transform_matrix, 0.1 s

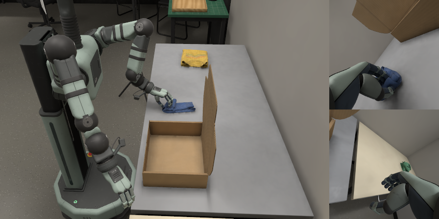R 336 -583 920, 0 1 -100, 69 -72 0, 50, tips 13 8 104, 17 70 105, 3 71 105, -11 71 102. L 450 43 803, 37 -9 -92, -90 20 -38, 22, tips 13 -22 104, 18 -56 105, 4 -57 105, -11 -56 102. Base. Camera 488 -1108 1702, -3 78 -63, 100 4 0
right matrix: 0.725 0.689 -0.001 0.336 0.689 -0.725 0.006 -0.583 0.004 -0.005 -1.000 0.920; gripper: 0.050; thumb: 0.013 0.008 0.104; index: 0.017 0.070 0.105; middle: 0.003 0.071 0.105; ring: -0.011 0.071 0.102
left matrix: -0.219 -0.902 0.373 0.450 -0.976 0.201 -0.088 0.043 0.004 -0.383 -0.924 0.803; gripper: 0.022; thumb: 0.013 -0.022 0.104; index: 0.018 -0.056 0.105; middle: 0.004 -0.057 0.105; ring: -0.011 -0.056 0.102
base: 0.000 0.000 0.000

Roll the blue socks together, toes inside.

right matrix: 0.725 0.689 -0.001 0.336 0.689 -0.725 0.006 -0.583 0.003 -0.004 -1.000 0.920; thumb: 0.013 0.009 0.104; index: 0.018 0.069 0.106; middle: 0.003 0.070 0.105; ring: -0.011 0.072 0.102
left matrix: -0.220 -0.902 0.372 0.451 -0.976 0.201 -0.088 0.042 0.004 -0.382 -0.924 0.804; gripper: 0.010; thumb: 0.013 -0.033 0.102; index: 0.018 -0.050 0.104; middle: 0.004 -0.055 0.104; ring: -0.011 -0.053 0.102
